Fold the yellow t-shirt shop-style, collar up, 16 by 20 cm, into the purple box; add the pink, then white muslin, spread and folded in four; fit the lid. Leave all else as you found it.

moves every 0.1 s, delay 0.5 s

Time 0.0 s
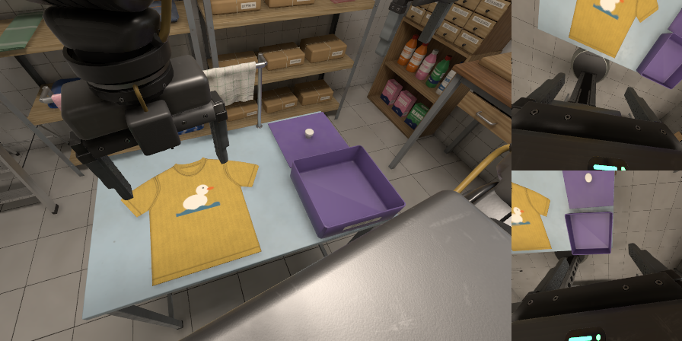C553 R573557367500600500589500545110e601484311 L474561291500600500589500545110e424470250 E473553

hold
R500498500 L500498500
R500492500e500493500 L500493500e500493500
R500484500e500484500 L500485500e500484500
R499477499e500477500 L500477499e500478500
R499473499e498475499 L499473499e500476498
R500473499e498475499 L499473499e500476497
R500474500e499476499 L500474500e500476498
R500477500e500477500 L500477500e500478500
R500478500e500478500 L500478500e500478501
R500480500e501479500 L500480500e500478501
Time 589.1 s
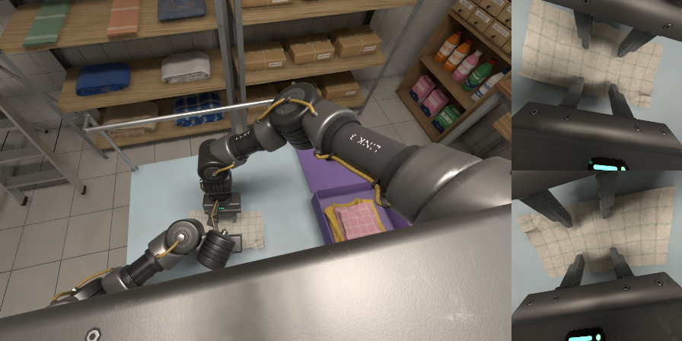C560 R474694310500598481400500495048e521587327 L475693293498595533600500505046e414639245 E488560

Re502506498
hold
hold
R500500500
hold
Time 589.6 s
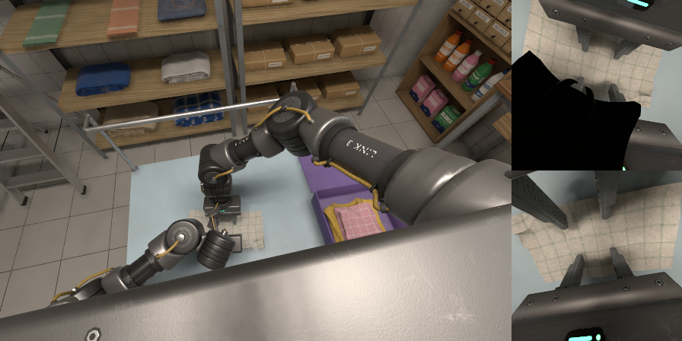C560 R473698309501598481400500495048e520590325 L475693293498595533600500505046e414639245 E488560

R500501500
R500502500
R500503499
R500503499
R500503499
R500504499
hold
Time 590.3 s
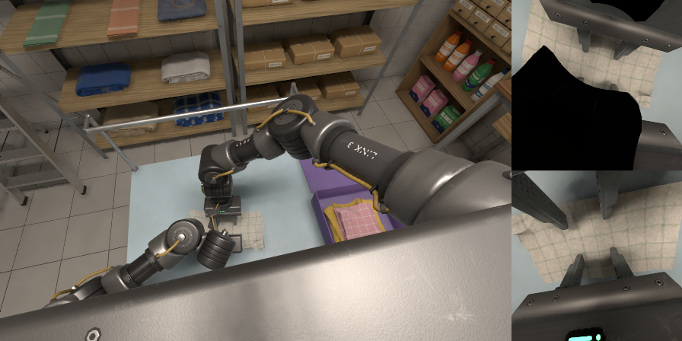C560 R474698309500598481400500495048e521591324 L475693293498595533600500505046e414639246 E488560

R500503499 L499500500
hold
hold
hold
hold
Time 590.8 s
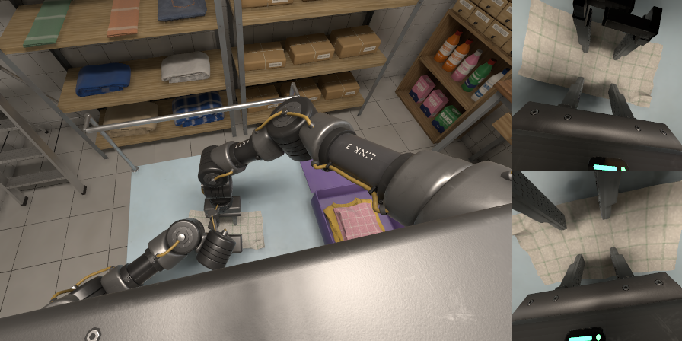C560 R473699309501598481400500495048e520592324 L475693293498594533600500505046e413639246 E488560

R500503499500500500490
R500503499500500500490
R500502499499500500490
R501503499499500500490
hold
R501503500500500500509
hold
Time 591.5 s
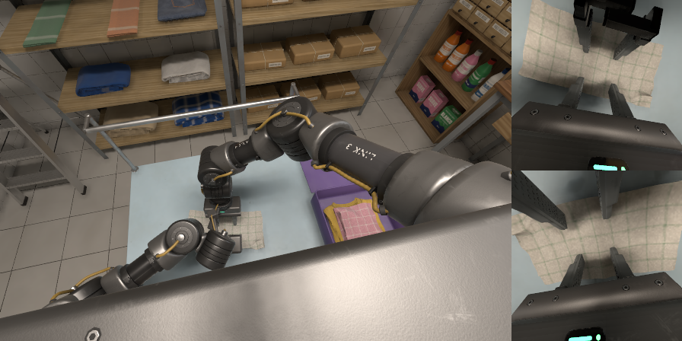C560 R473699309501598481400500495040e520592324 L475693293498595533600500505046e413639246 E488560

hold
hold
hold
R501503500500500500492
hold
hold
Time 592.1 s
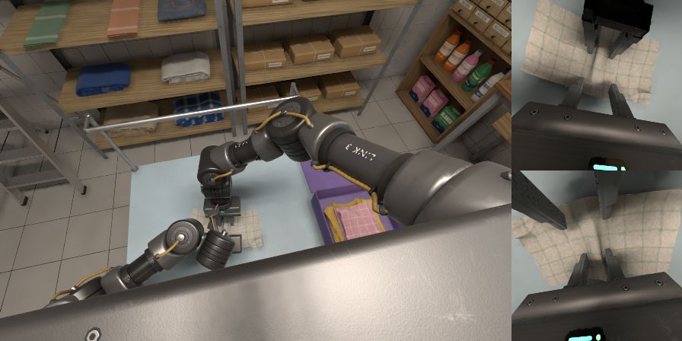C560 R473699309501598481400500495039e520592324 L475693293498595533600500505046e413639246 E488560

hold
hold
hold
R501502500500500500490
R501503500500500500490
hold
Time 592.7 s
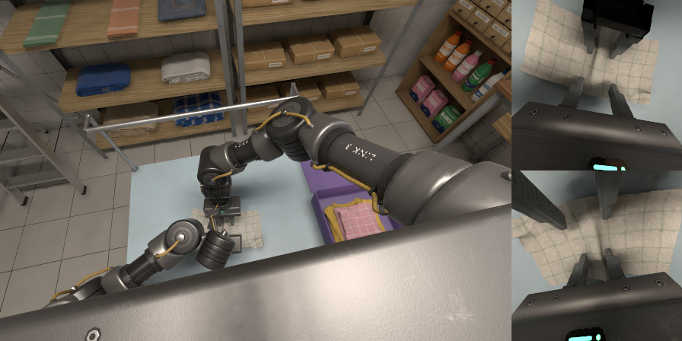C560 R473699309501598481400500495032e520592324 L475693293498595533600500505046e413639246 E488560

hold
R501503500500500500493
hold
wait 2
R501503499500500500493
hold
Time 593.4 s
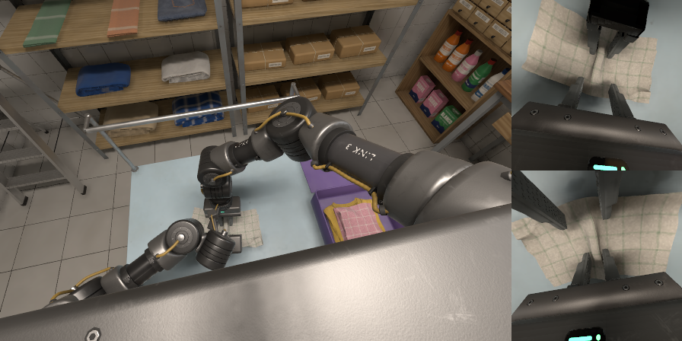C560 R473699309501598481400500495017e520592324 L475693293498595533600500505046e413639246 E488560

hold
hold
R501503500499500500494
R501503500499500500494
R501503500500501500495
R501503500500501500495
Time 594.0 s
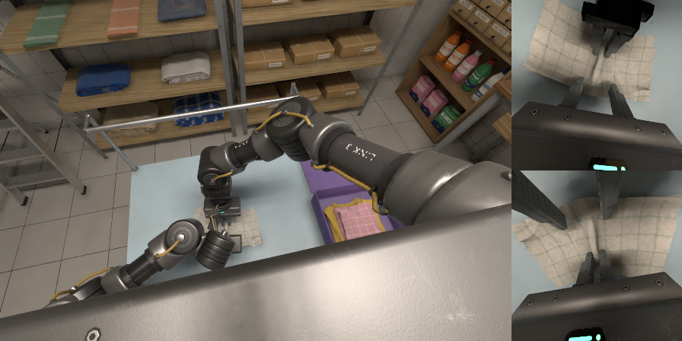C560 R473699309501598481400500495011e520592324 L475693293498595533600500505046e413639246 E488560

R501503499500500500495
hold
hold
hold
L501502500
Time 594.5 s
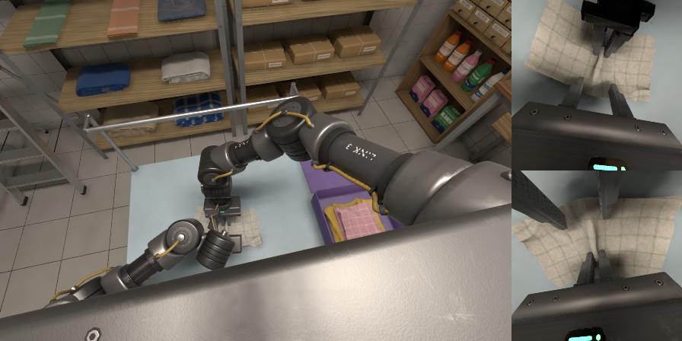C560 R473699309501598481400500496010e520592324 L475693293498595533600500505046e413639246 E488560

L501504500
L501506501
L500507500
L501508500
L500508500
L501507500
L500505500
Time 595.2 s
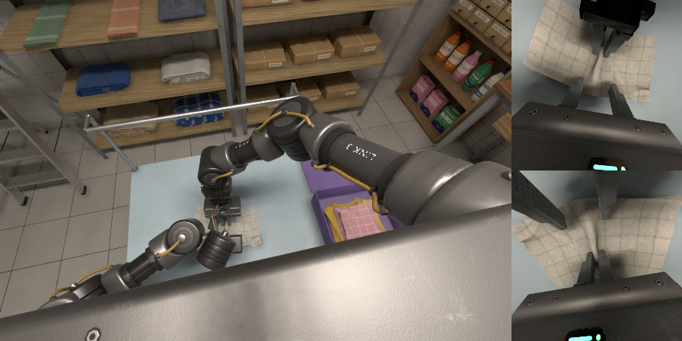C560 R473699309501598481400500495010e520592324 L475694293498594533600500505046e412638249 E488560

hold
hold
hold
L500501500
L500502501
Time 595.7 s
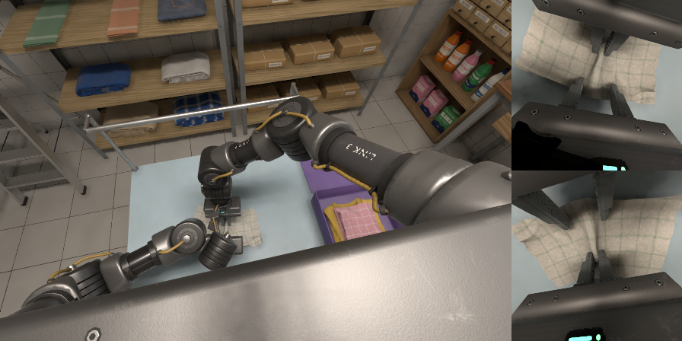C560 R473699309501598481400500495010e520592324 L475698293498594533600500505046e409635256 E488560

L500503502
hold
L500503501
hold
L499503501
hold
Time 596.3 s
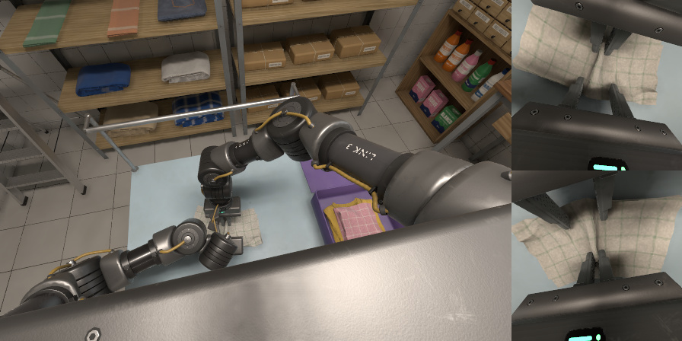C560 R473699309501598481400500495010e520592324 L475699293498595533600500505046e408634257 E488560

L499503500
hold
hold
hold
L500502500500500500490
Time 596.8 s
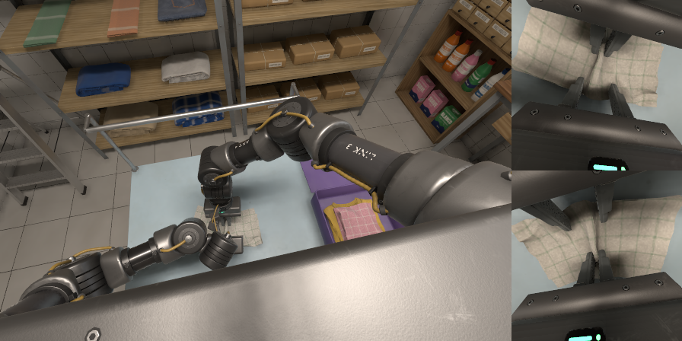C560 R473699309501598481400500495010e520592324 L475699294498594533600500505046e408634258 E488560

L500502500500500500490
L499502500499500500490
L499503500
L500502500500500500494
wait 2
L499503500
hold
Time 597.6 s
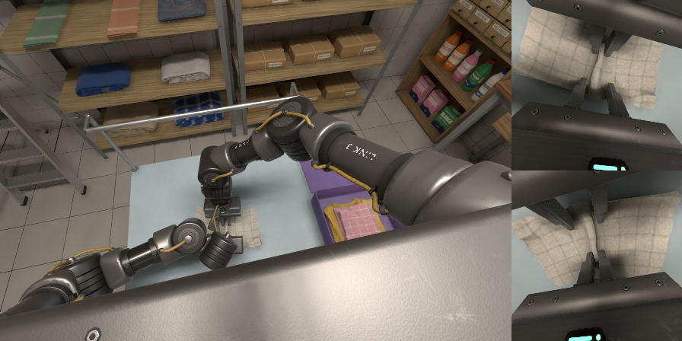C560 R473699309501598481400500495010e520592324 L475699294498595532600500505036e408634257 E488560

hold
L500502500499500500491
hold
L500503500
hold
L500502500500500500493
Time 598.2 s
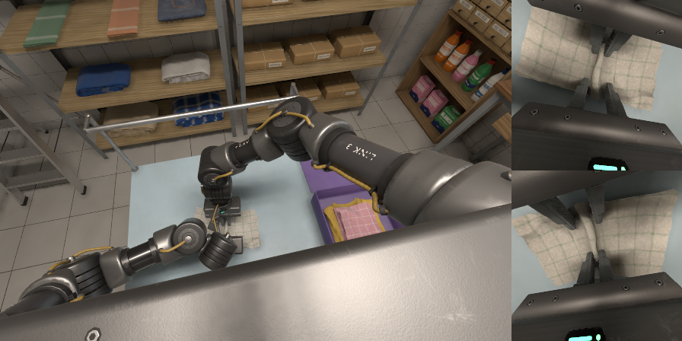C560 R473699309501598481400500495010e520592324 L475699294498594533600500505031e408634258 E488560

hold
hold
L499503500
L499503500500500500493
hold
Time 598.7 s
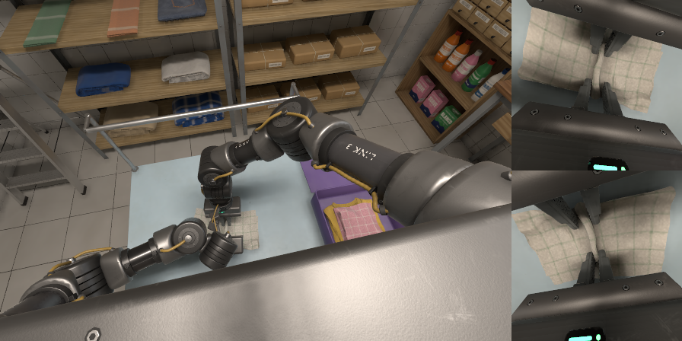C560 R473699309501598481400500495010e520592324 L475699294498594533600500505015e408634257 E488560

L500502500
hold
L499503500499500500495
L499503500499500500495
R501503500
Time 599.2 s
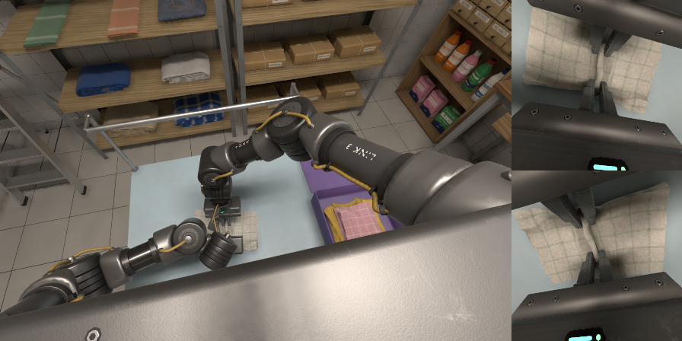C560 R473699309501598481400500495010e520592324 L475699294498594533600500505010e408634258 E488560

hold
hold
hold
hold
hold
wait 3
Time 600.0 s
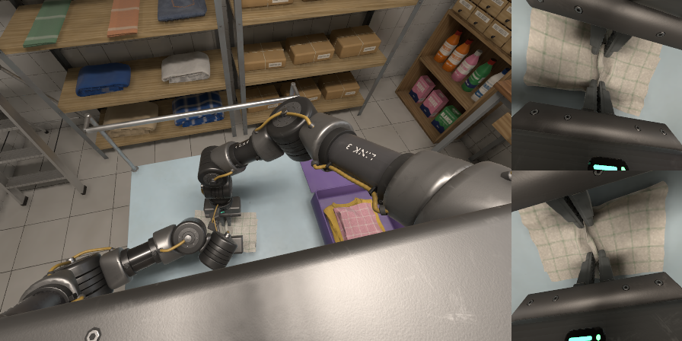C560 R473699309501598481400500495010e520592324 L475699294499595533600500505003e408634257 E488560

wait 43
R501502500 L500501500
R501501500e503504500
hold
hold
hold
hold
hold
hold
hold
hold
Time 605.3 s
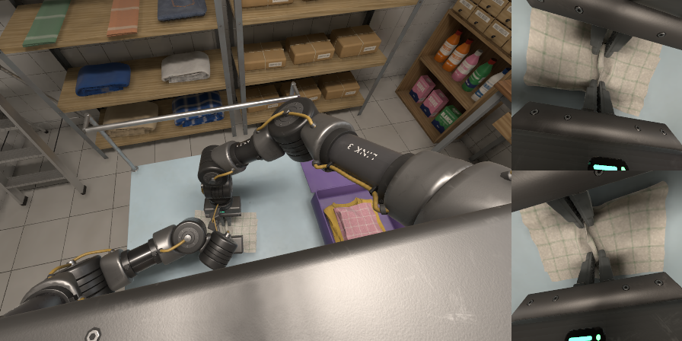C560 R474699309501598481400500495010e521592324 L475699294498595532600500505003e409634256 E488560

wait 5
R500500500 L499500500
L499499500
R500499500 L500498500
R500498500
R500498500 L501498499
R500498500 L500498499
R500496500 L500496500
R500494500 L500494500
R500491500 L501491500
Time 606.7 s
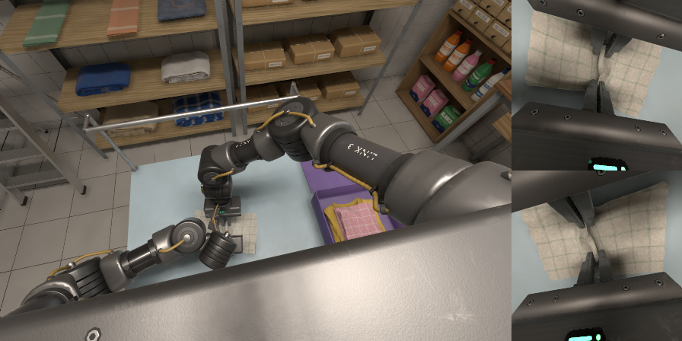C560 R474698309501598481400500495009e521592324 L475698294498595532600500505003e409635255 E488560

R500489500 L501489500
R501487500 L502487500
R501487500 L500487499
R500488500 L500487500
R500488500 L499488500
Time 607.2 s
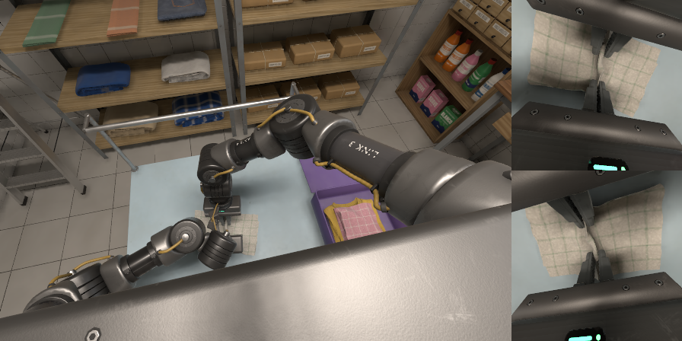C560 R473696309501598481400500495009e522590325 L475696294498595532600500505003e411637250 E488560

R500490500 L500490500
R500493500 L500493500e504501491
Le498500498
L499499500
hold
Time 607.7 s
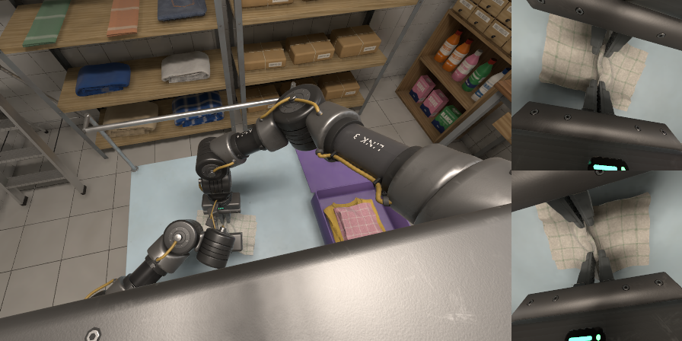C560 R474690309501598481400500495009e523586328 L475689294499595532600500505003e421642237 E488560

hold
hold
hold
R500497500 L501498500
R500495500 L500495500
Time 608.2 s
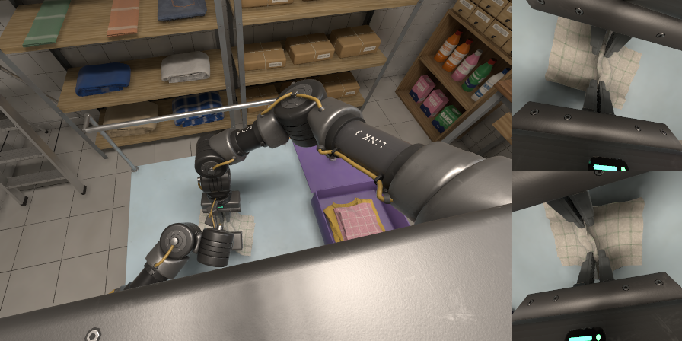C560 R474688309501598481400500495009e523585328 L475688294498595532600500505003e422643234 E488560

R500491500 L501490500
R500489500 L500488499
R500487500 L501487499
R501488500 L500488500
R500490501 L500490500
R500493501 L499494500
hold
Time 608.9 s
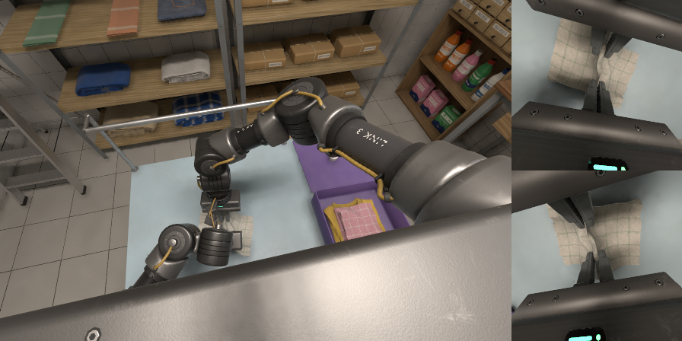C560 R474685309501598481400500495009e524583329 L475685294499595532600500505003e428644229 E488560

L500499500
hold
hold
hold
hold
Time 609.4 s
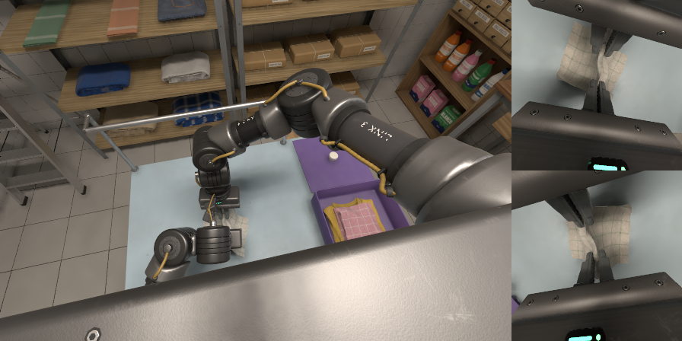C560 R473680309501598481400500495009e524581331 L475680294499595532600500505003e433644224 E488560

hold
Le487500504
Le477499507
Le474498508
Le476498509
Le478498510
Le479497510
R500497502500501500500 L499496502501501500500
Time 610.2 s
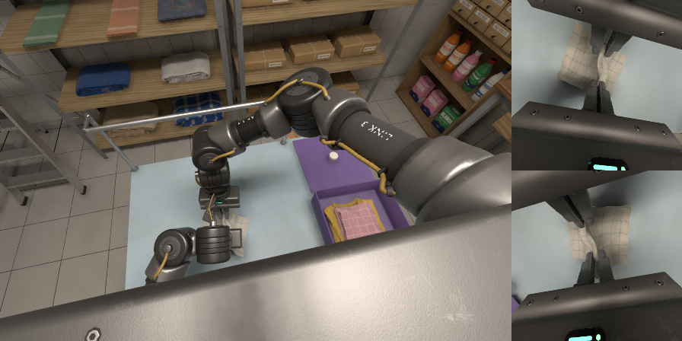C560 R473680309501598481400500495009e524581331 L475680294498595532600500505003e428644226 E488560

R499493504500503501500 L498493504502503501500e492498505
R499487507501505502500 L497488507503506502500e497499503
R500483511501507502500 L496484510503508503500e500500501
R500481514501509503500 L496481512504509503500
R500481514501510503500 L496480513504509503500
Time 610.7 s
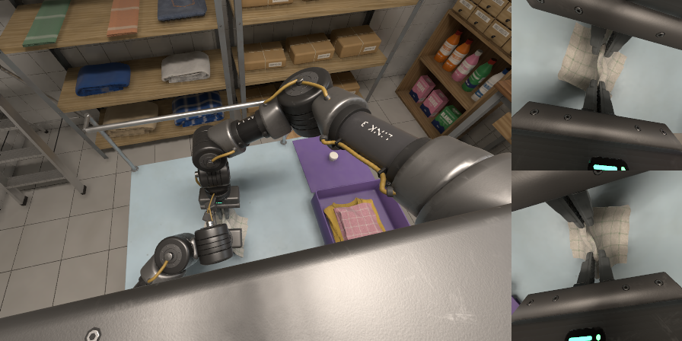C560 R474680309501598481400500495009e525581331 L475680294498595532600500505003e418643230 E488560

R501481513502510503500 L497481514504510503500
R502482513502510503500 L498482513504510502500
R503483513502511503500 L498483513504511502500
R504484513502511503500 L498483514504511503500
R504484513502510503500 L498483514504511503500
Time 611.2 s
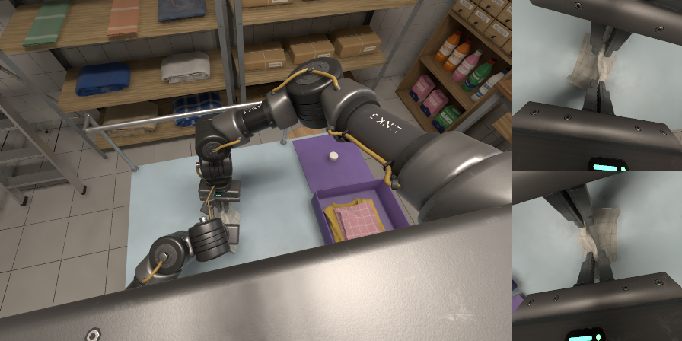C560 R473673314495598482400496507009e531576335 L473673298499593538600504493003e419643231 E488560

R506484514502510503500 L499483514504510503500
R506483514502511503500 L500483514504510502500
R507483514502511502500 L500482515504511502500
R508482514502510502500 L502482515503511502500
R509483513502510502500 L504483515503510502500
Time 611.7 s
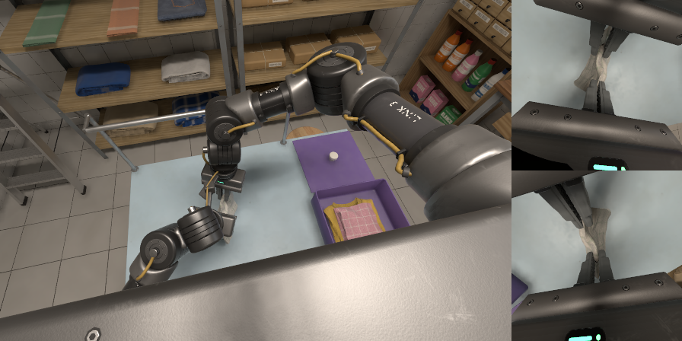C560 R475664320487598488404491525009e539572339 L472664305502590543596510475003e423643231 E488560

R510483513502510501500 L506483515503510501500
R511484513501510501500 L506483515503510501500
R509486511501508501500 L506486512503508500500
R507490507501506501500 L504490509502506500500
R503495504 L502494505501503500500
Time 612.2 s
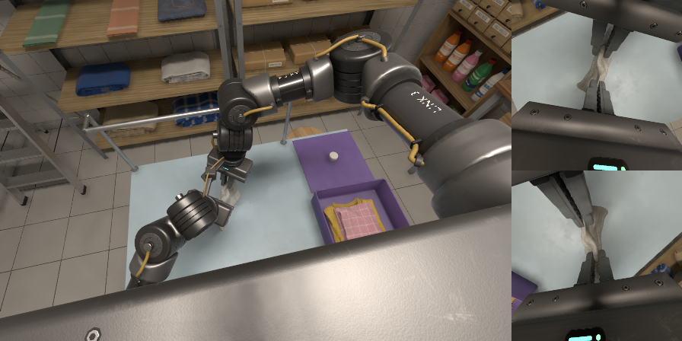C560 R478656327481598494410485541009e549567342 L473655313508588548590514458003e433644231 E488560

R501498502e501494501
Re498497500
hold
hold
hold
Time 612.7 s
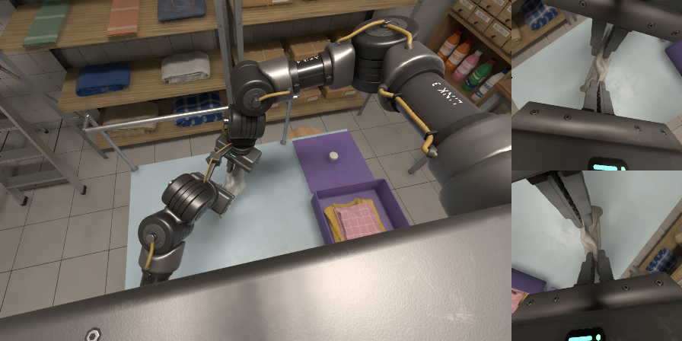C560 R482649332479598499417483553009e554564343 L475649319515586550583517446003e443643233 E488560

hold
hold
hold
hold
hold
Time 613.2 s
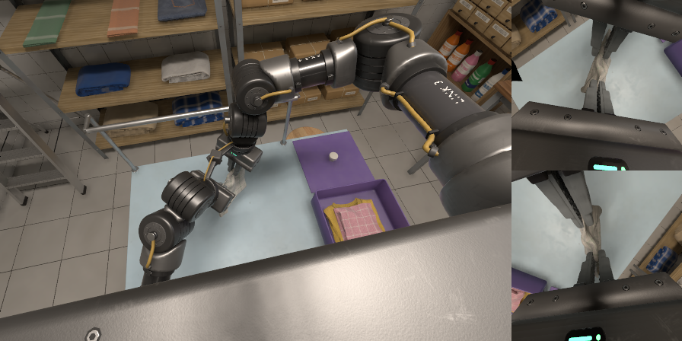C560 R482649333479598499417483553009e554563343 L475649319515585550583517446003e442643233 E488560

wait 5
B500500496
B500500487
B500500475
R502500500500501500500 L502500500 B500500464
B500500453
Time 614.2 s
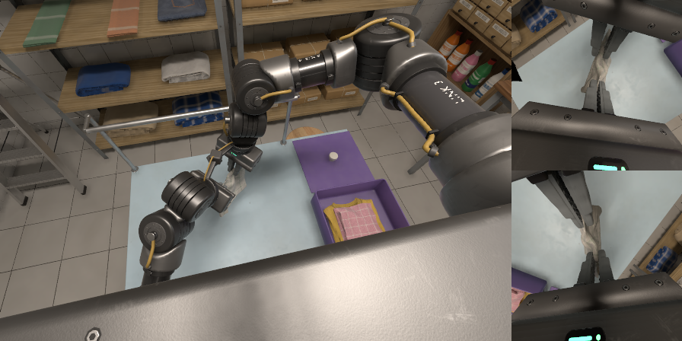C560 R482649333479598499417483553009e554563343 L475649319515585550583517446003e442643233 E488560

B500500444
L501500500500501500500 B500500436
R501500500 B500500431
B500500425
B500500422
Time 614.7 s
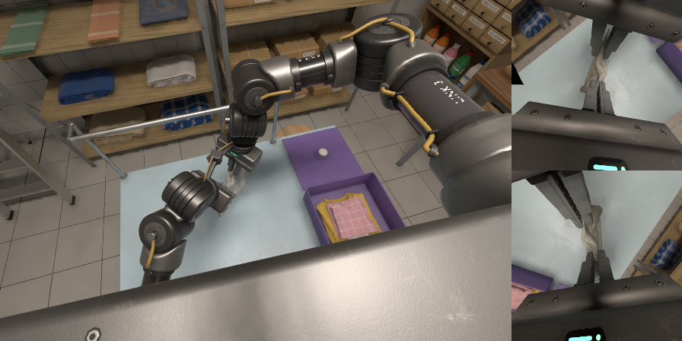C560 R483649333479598499418483554009e554563343 L476649319515585550583517446003e442643233 E488560

B500500420
B500500419
B500500420
B500500423
B500500426
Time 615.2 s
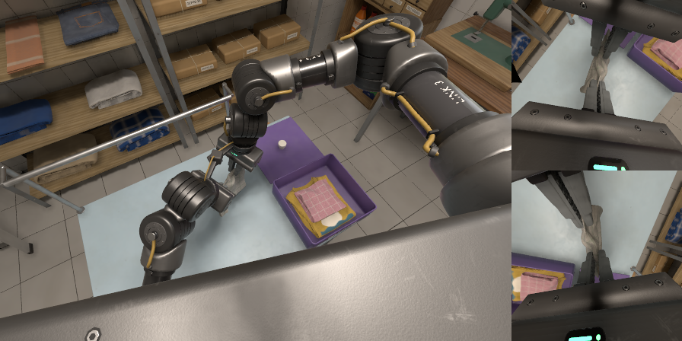C560 R483649333479598499418483554009e555563343 L476649319515585550582517446003e443643233 E488560

B500500433
B500500439
B500500448
B500500458
B500500468
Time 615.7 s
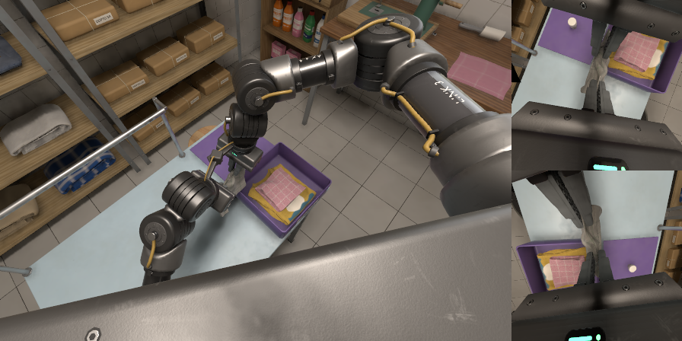C560 R483649333479598499418483554009e554563343 L476649319515585550582517446003e442643233 E488560

B500500479
R498500499 L498499499 B500500490
hold
hold
hold
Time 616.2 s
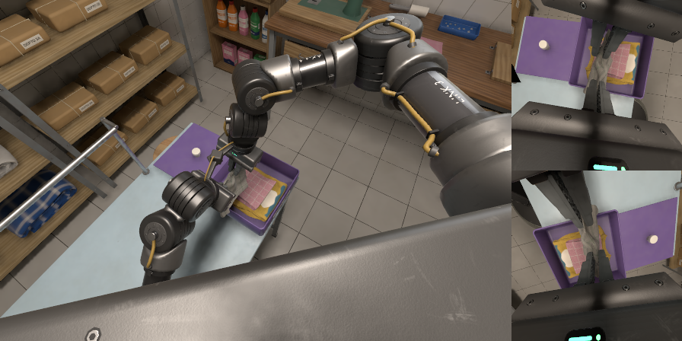C560 R483649333479598499418483554009e554563343 L476649319515585550582517446003e442643233 E488560

L500500500
hold
hold
hold
hold
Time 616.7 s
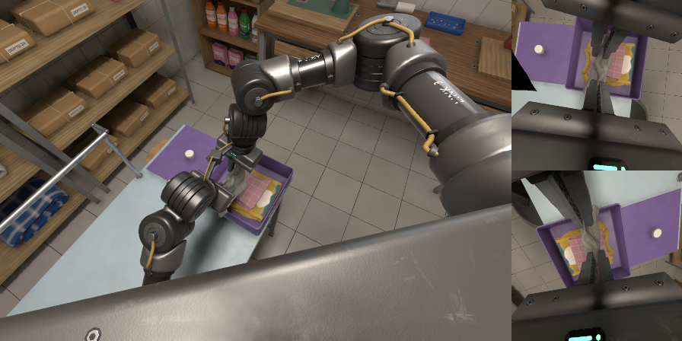C560 R483649333479598499418483554009e554564343 L476649319515585550582517446003e443643233 E488560

hold
hold
hold
hold
hold
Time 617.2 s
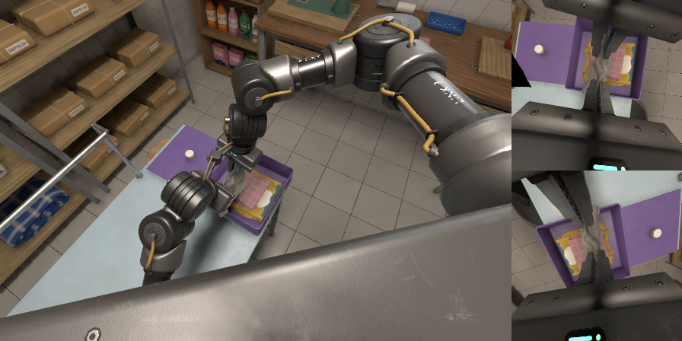C560 R482649333479598499418483554009e554564343 L475649319515585550582517446003e443643233 E488560

hold
R499499505 L499499505
R498498511 L498498510
R497497519501500501500 L496498518501500501500
R496498523501500502500 L494498523501500502500
R494498526501501502500 L492498525501500502500
R492498526501501502500 L492497525501500502500
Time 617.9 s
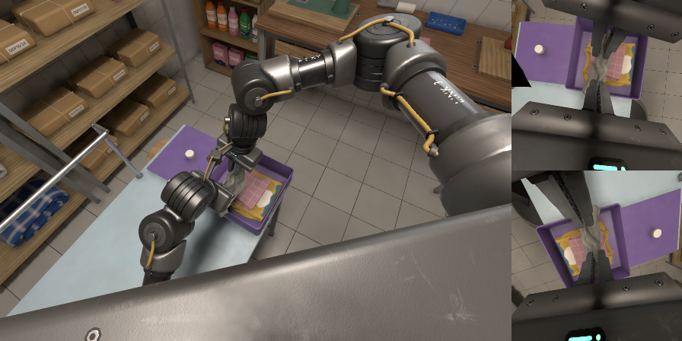C560 R482649333479598499418483554009e554563343 L475649319515585550582517446003e443643233 E488560

R491498525501500502500 L490498524
R490499524501500502500 L488499523501500502500
R488499524501500502500 L487500522500500502500
R486500523501501502500 L485500521500501502500
R485501522501501502500 L484500520500501502500
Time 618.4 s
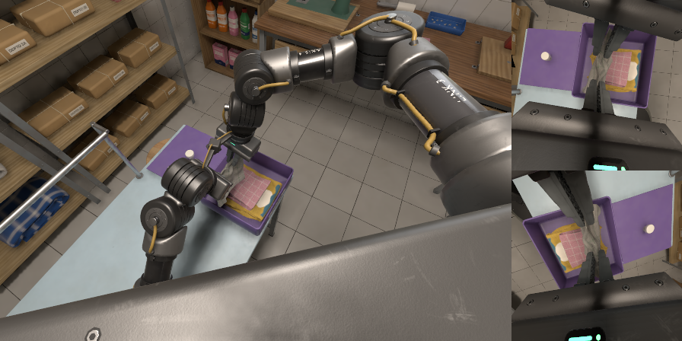C560 R480648343477597500418481554009e554562343 L473648329513585551582519446003e444642242 E488560

R484501521500501502500 L483501519500500502500
R483501520500500502500 L482501519500500502500
R482502519501500502500 L480503518500500502500
R482504519501500502500 L480503518500500503500
R483505518501501502500 L481505517499500503500
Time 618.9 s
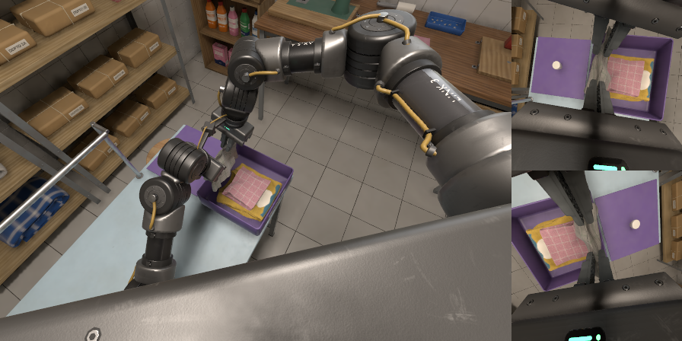C560 R474648355474596501419477555009e549562342 L466648341511585551581522445003e445639250 E488560

R486510516501501503500 L484509514499500504500
R490515511501500504500 L489516509500500505500
R497520505501500505500 L496520504500499505500
R505521499501500504500 L503522497500499505500
R513517493501500503500 L512517491
